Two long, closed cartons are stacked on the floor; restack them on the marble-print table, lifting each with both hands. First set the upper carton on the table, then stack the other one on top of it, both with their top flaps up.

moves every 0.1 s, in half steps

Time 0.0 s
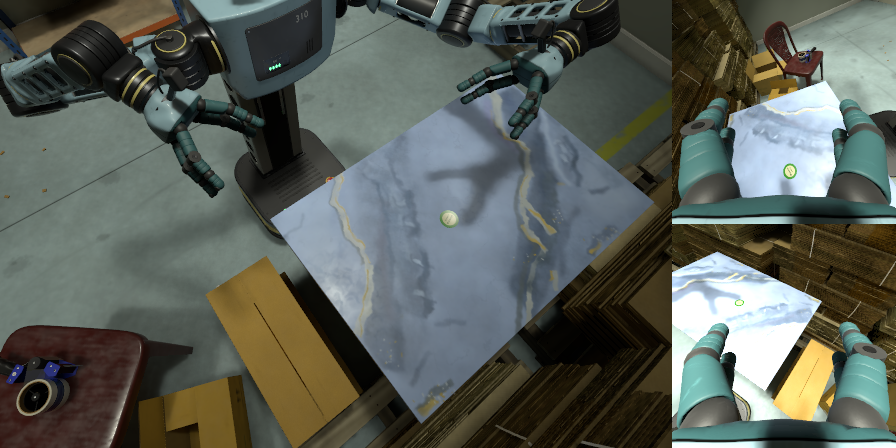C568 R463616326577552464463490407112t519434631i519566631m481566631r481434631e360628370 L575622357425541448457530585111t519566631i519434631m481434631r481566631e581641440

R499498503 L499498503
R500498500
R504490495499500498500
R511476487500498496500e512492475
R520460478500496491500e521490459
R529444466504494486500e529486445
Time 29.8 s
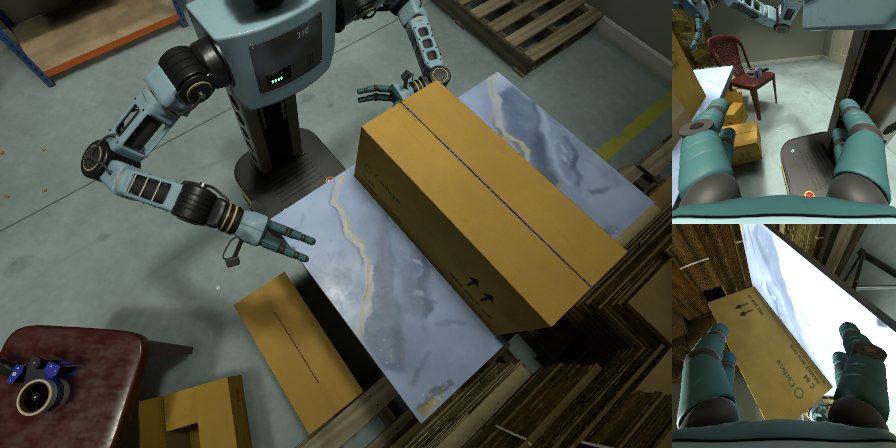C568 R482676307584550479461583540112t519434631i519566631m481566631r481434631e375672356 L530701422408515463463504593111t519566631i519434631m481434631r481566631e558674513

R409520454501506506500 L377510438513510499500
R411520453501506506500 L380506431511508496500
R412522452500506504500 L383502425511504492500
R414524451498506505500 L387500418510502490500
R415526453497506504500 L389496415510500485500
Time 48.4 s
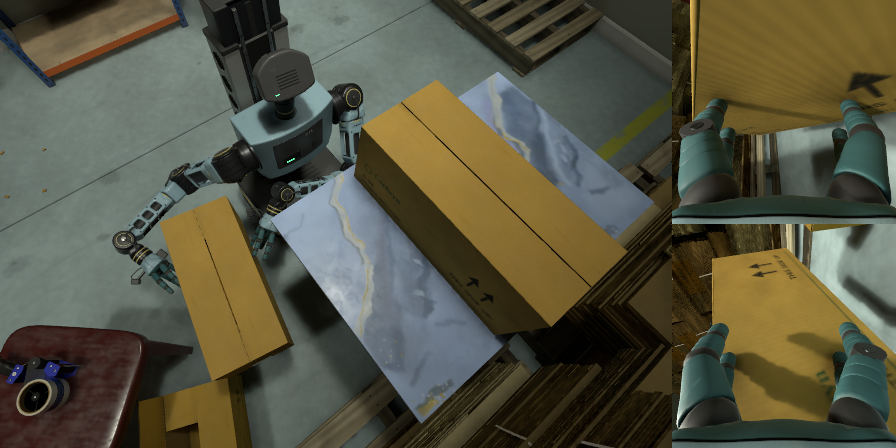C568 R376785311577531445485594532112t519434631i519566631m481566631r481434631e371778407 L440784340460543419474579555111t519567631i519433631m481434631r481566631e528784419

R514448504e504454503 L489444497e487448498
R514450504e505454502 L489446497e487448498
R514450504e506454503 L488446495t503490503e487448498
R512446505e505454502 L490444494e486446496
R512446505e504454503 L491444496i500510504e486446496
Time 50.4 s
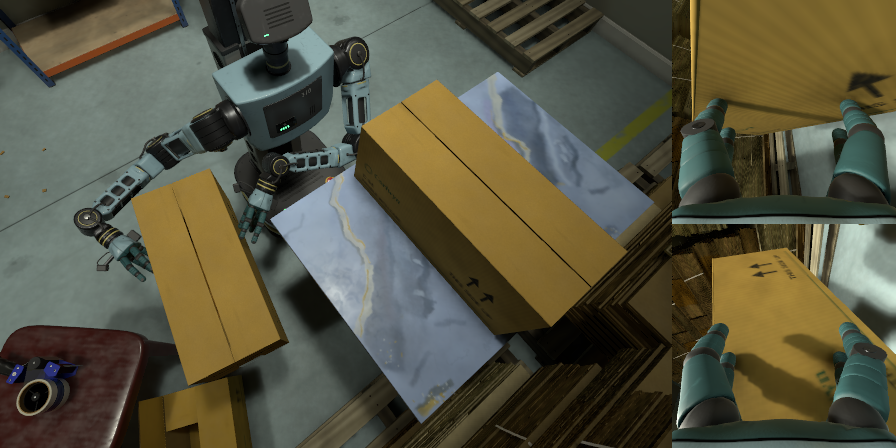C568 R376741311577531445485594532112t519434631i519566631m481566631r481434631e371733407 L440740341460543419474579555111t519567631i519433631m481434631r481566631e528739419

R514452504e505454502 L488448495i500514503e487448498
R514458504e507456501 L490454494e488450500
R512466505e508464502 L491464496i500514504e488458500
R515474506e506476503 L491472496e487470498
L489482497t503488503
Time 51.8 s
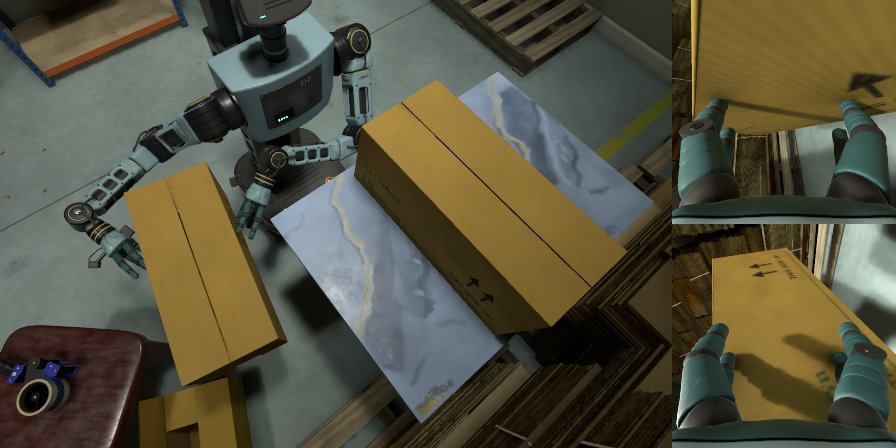C568 R376733311577531445485594532112t519434631i519566631m481566631r481434631e371723407 L440732340460543419473579555111t519567631i519433631m481434631r481566631e528729419

R514476504r500501501e505484502 L491474496e488476495
R514468504e505474502 L491466496i500516505e486468496
R514460504e505466502 L491458496e486460496
R512452505e504458503 L489450497t504486504e486452496
R513444507r500501500e504454503 L489442497t504486505e485448494
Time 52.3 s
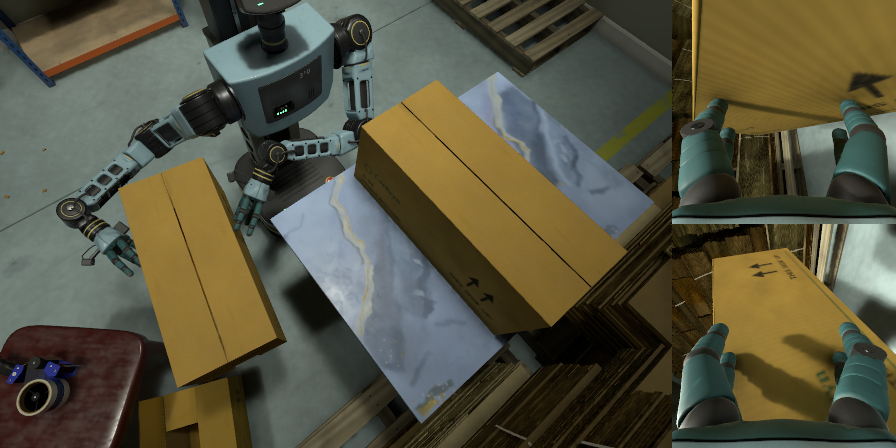C568 R376725311577531445485594532112t519434631i519566631m481566631r481434631e371716407 L440724340460543419473579555111t519566631i519434631m481434631r481566631e528722419

R514436504e502450504 L489432497i500516505e486444492
R514436504e504452503 L489434497e487444493
R514438504e503452501 L489436497e485444494
R515444506e504452503 L489442497e486446496
R515446506e504452503 L489444497t503487504e486446496
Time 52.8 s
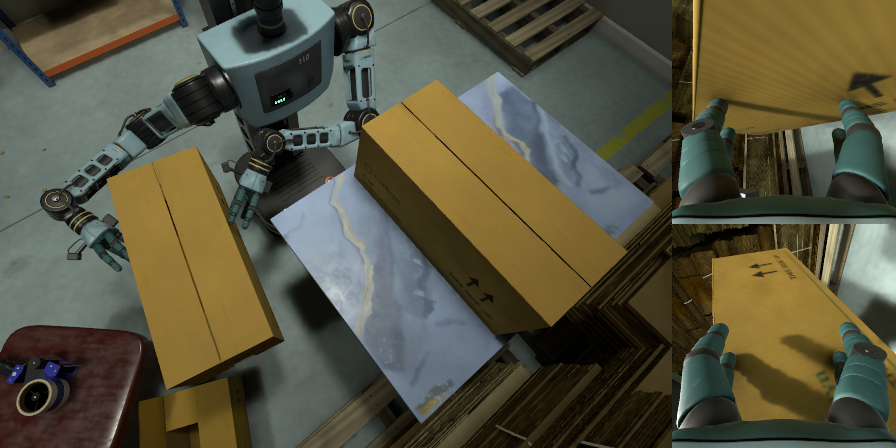C568 R376712311577531445485594532112t519434631i519566631m481566631r481434631e371705407 L440711341460543419474579555111t519566632i519434631m481434631r481566631e528710419

R515446506e504452503 L489444497e486446496
R515446506m500492503e505452502 L489442497e486446496
R514444504e505452502 L489440497t503487503e486446496
R514446504e505452502 L489442497e486446496
R514444504e504452503 L491442496e486446496
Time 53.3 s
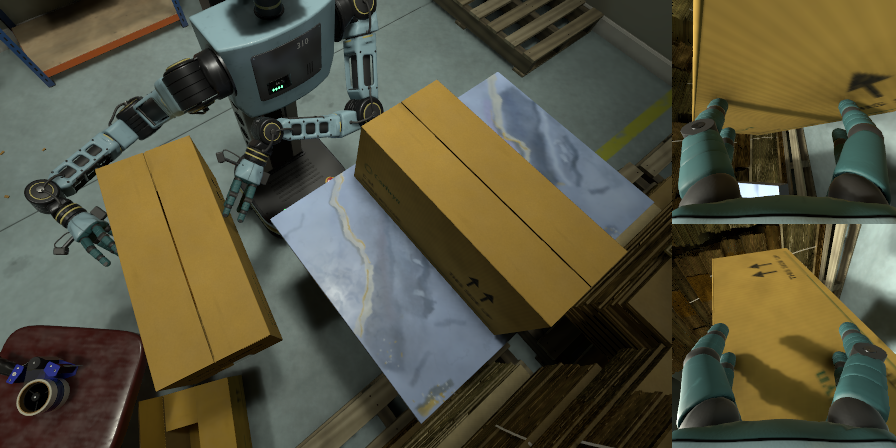C568 R376701311577531445485594532112t519434631i519566631m481566631r481434631e371693407 L440700341460543419473579555111t518565631i519434631m481434631r481566631e527699419

R515446506r500502500e504452503 L491444496e486446496
R515448506e504452503 L491446496i500517505e486446496
R515450506e505454502 L489446497e487446498
R514446504e505452502 L489444497e486446496
R514446504r500502501e505452502 L489444497t504489504e486446496
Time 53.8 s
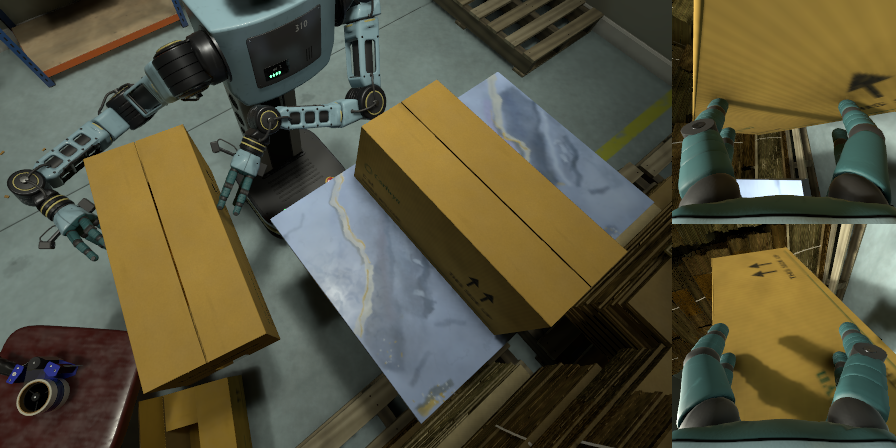C568 R376690311577531445485594532112t519434631i519566631m481567631r481434630e371682407 L440689340460543419474579555111t518565631i519434631m481434631r481566631e528688419

R515444506e504452503 L489440497e486446496
R515446506e504452503 L489442497e486446496
R515446506m500491503e505452502 L489444497e486446496
R515446506r500501502e505452502 L489444497e486444496
R515444506e505450502 L489442497t504488503e486444496
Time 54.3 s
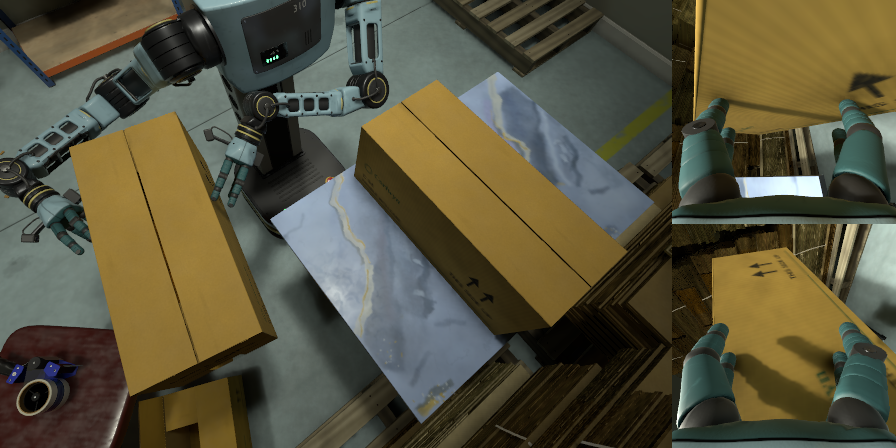C568 R376678311577531445485594532112t519434631i519566631m481566631r481434631e371671407 L440677340460543419473579555111t518566631i519434631m481434631r481566631e528676419

R515442506e504450503 L489440497e486444496
R515446506m500491502e504452503 L489444497t504489503e486444496
R515446506e504452500 L489444497e486446496
R514444504r500502500e504452500 L489442497i500516504e485444494
R515444503e504452500 L489442497e485444494
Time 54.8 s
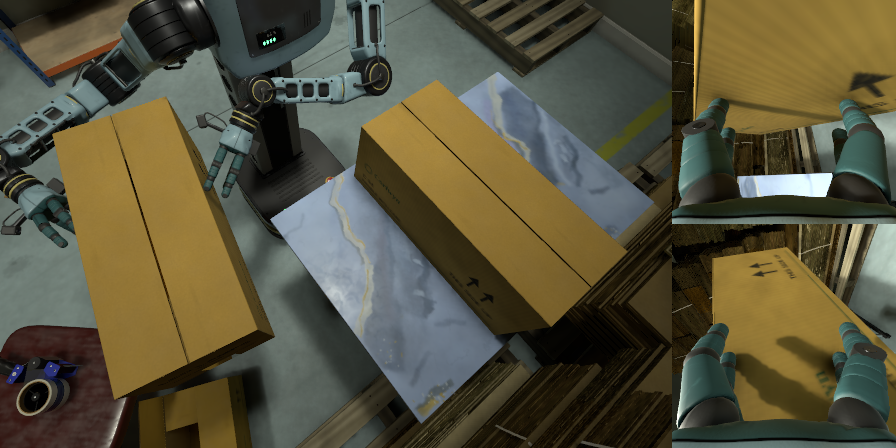C568 R376666311577531445485594532112t519434631i519566631m481566630r481434632e371659407 L440665340460543419473579555111t519566631i519434631m481434631r481566631e527665419

R515444506m500491503e504452503 L489442497i500515504e487444493
R515446506r500502500e504452503 L490444499e488446495
R515448506e504452503 L490444499e486446496
R515448506m500491504e505452502 L489446497t503489503e486446496
R515446506e505452502 L489444497e486446496
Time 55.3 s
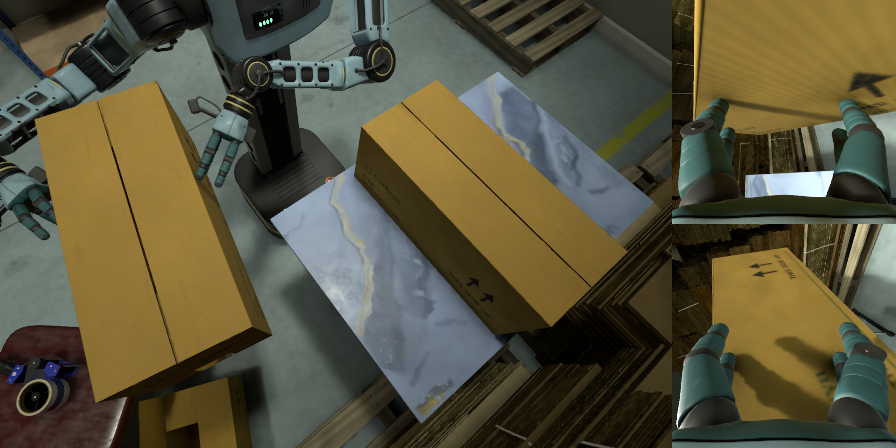C568 R376656311577531445485594532112t519434631i519566631m481566630r481434631e371648407 L440655340460543419473579555111t519566631i519434631m481434631r481566631e528654419

R515446506e505452502 L489444497e486446496
R515450506m500490504r500502501e505454502 L489448497e486446496
R515458506e507456501 L489454497e487448498
R515468506e507466501 L489464497e487458498
R515476506e505478502 L490474499e487472498
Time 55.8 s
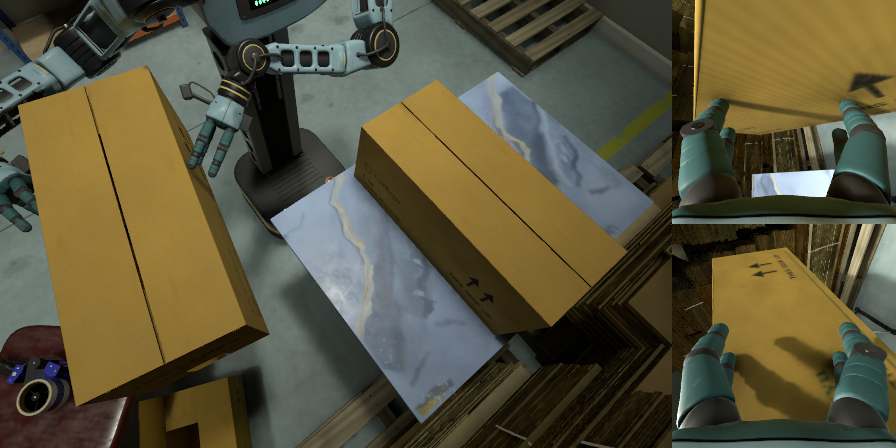C568 R376646311577531445485594532112t519434631i519566631m481566631r481434631e371637407 L440645340460543419473579555111t519566631i519434631m481434631r481566631e528643419

Rm500490503 L490484499e486484496
Li500514505e486492496
Lt503489504
R514496504 L489494497
hold
Li500514504
Lt503490503
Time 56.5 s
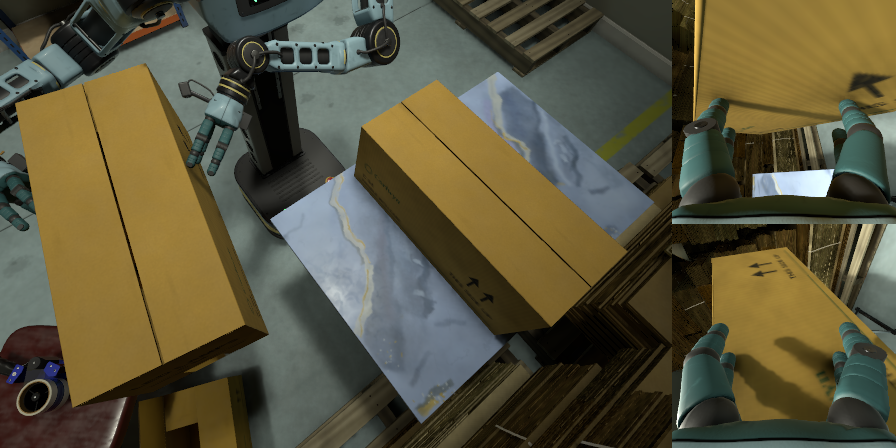C568 R376645311577531445485594532112t519434631i519566631m481566631r481434631e371635407 L440644340460543419473579555111t518566631i519434632m481434631r481566631e528641419

R523496504 L498494496
R544492497m500490503 L520492491
R570488487499496498500 L546486484
R599480473499492498500r500503502 L573478471500498500500
R619472460498488496500 L592470463500496500500i500514503
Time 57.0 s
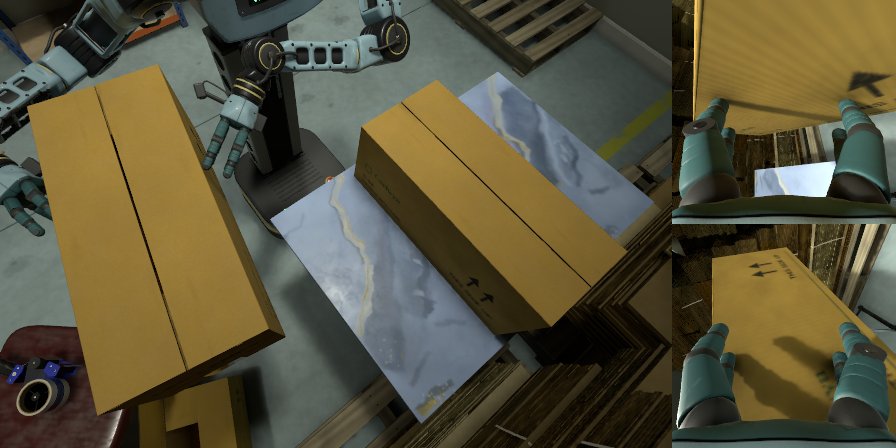C568 R384644308578531446485593532112t519434631i519566631m481566631r481434631e372636407 L448643338460543419473579555111t519565631i519434631m481434631r481566631e534640420

R629464452498484496500 L600462459500492500500t503491503
R633456448500480496500 L602456458498492501500e555472497
R632450450500478496500r500503501 L600450459497490499500e554466495
R633448452499478494500m500489504 L601446463499490498500t503491503i500513504
R634446458499478494500 L602444469499490498500
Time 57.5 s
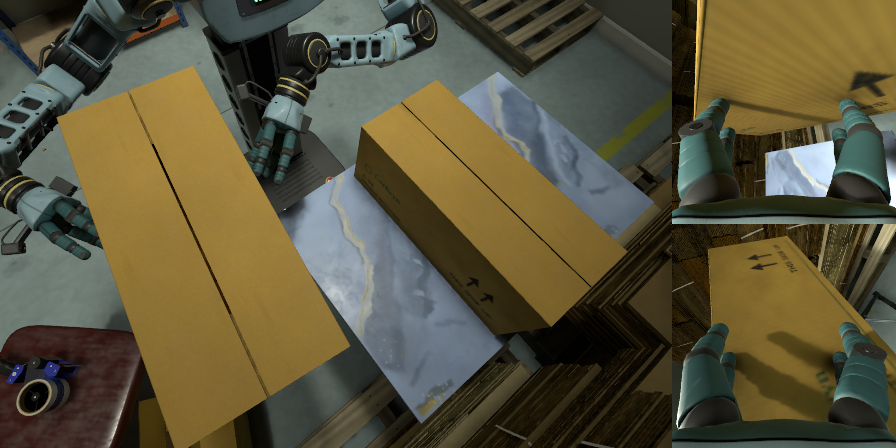C568 R412635295586530458483593531112t519434631i519566631m481567631r481434632e371636395 L474633330465543417469578554111t519566631i519435631m481434631r481566631e548635422

R637444466499478494500 L603444476499490498500
R639444474500476496500 L605444484497490499500i500512504
R640444480500476496500r500502500 L606444490497490499500
R642446488500478496500 L607446496498492501500t502492502
R644448496499480494500 L610448501497492499500
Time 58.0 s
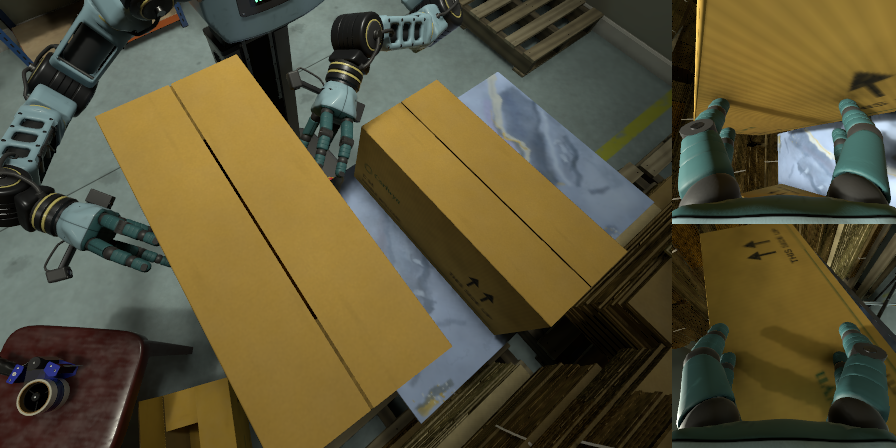C568 R440624288592528473481593530112t519434631i519566631m481566631r481434631e371631376 L499622327470543415466579552111t519565631i519435631m481434631r481566631e560628427

R644450505499482494500 L612450509499492498500e560464538
R644452512500482496500r500503501 L613452515i500512504
R644454521500482496500m500488504 L614454522500494500500
R642456527500484496500 L613458527i500512504
R637460534498486496500 L610462531498496501500
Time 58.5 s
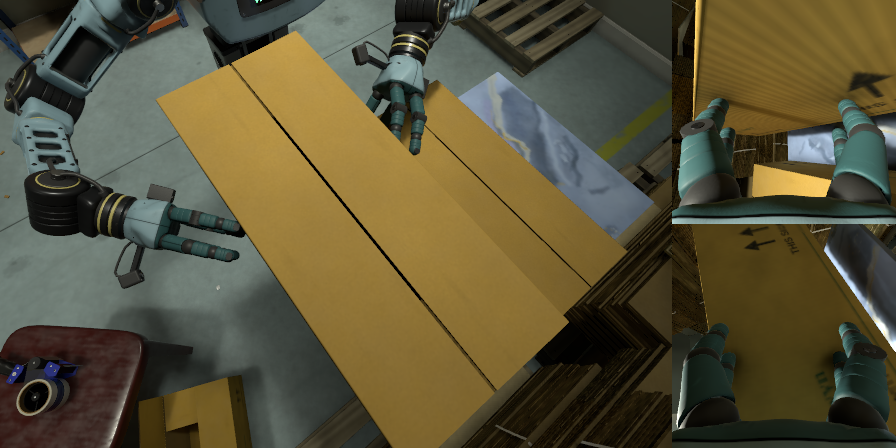C568 R469615290596526485479593529112t519434631i519566631m481566631r481434631e373623360 L525613332473543414464578550111t518565631i519434631m481434631r481566631e574621439

R630464538498488496500 L604466532497496499500t503493502
R620470539498490496500 L595472532t503494502
R614474542498492496500r500503502 L589476533
R614478545498492496500 L591478537500498500500i500511504
R619478551499492498500 L596480541t503494503
